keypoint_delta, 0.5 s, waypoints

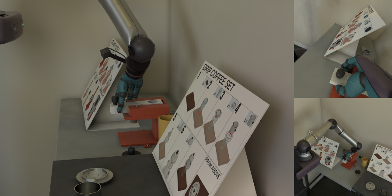R -95 432 1408, -26 96 -10, -9 7 99, 35, tips 14 21 124, 24 70 125, 6 72 125, -10 43 56, -22 42 50. Base. Camera 509, 0 28 96, 100 1 0

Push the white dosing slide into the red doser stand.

R495496499526506519529504489t502515497i499493498m500491497r500500500l501500500 B500500500
